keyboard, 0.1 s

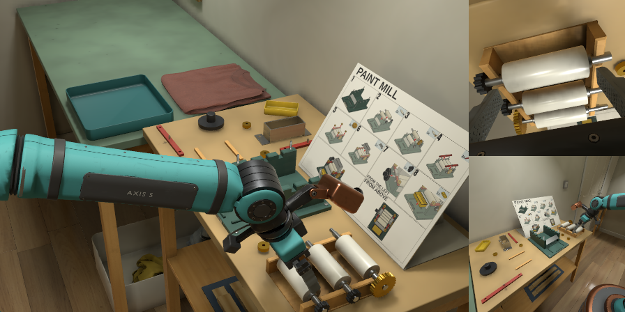R 123 773 804, 38 91 18, -43 0 90, 110. Camera 844, 0 55 84, 100 -1 0

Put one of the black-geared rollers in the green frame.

> f1 w1
